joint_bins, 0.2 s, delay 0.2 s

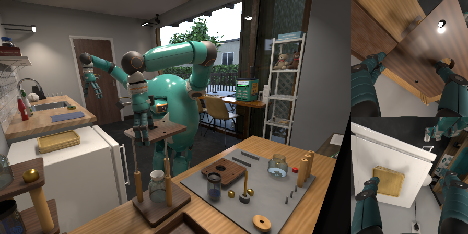R joints 75 127 -43 123 126 -99 -65, 249 -421 1158, 0 -1 -100, 0 100 -1, 126, tips 0 -75 146, 12 74 147, -12 74 147. L joints 127 59 -115 75 -57 86 -124, 534 268 1098, -4 9 -100, -91 -43 0, 99, tips 0 59 146, 12 -56 146, -12 -58 147. Torso joints 478. Base. Camera 949 624 1315, -83 -49 -28, -50 87 -5

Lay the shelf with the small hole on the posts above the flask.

128 128 128 128 128 128 128 255 128 128 128 128 128 128 128 128 128 126 129 128 131 127 125 129 171 128 128 128 128 128 128 128 128 128 128 128 128 128
